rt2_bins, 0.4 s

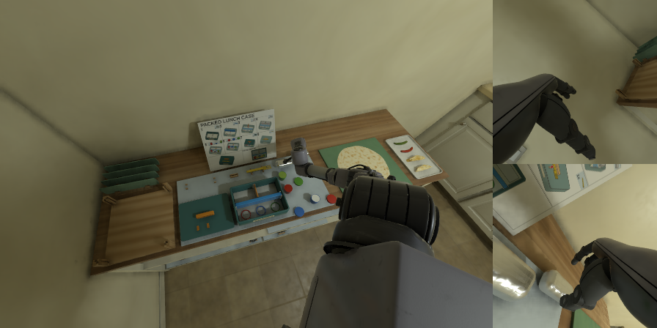R 198 -742 88, -30 -41 -86, 61 -78 16, 42, tips 15 8 125, 24 85 126, 5 44 74, -11 40 66, -27 37 60. L 386 238 296, 52 30 -80, -83 -7 -56, 96, tips 15 12 123, 26 -105 124, 5 -106 125, -16 -106 122, -40 -102 103. Base. Camera 191 -60 953, 23 -45 -86, -89 -46 0

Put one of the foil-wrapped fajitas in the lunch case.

0 128 129 117 128 128 128 143 128 128 128 128 128 128 128 128 128 128 128 128 128 128 128 128 128 128 128 128 128 0 128 128 128 128 128 128 128 128 128 128 128 128 128 128 128 128 128 128
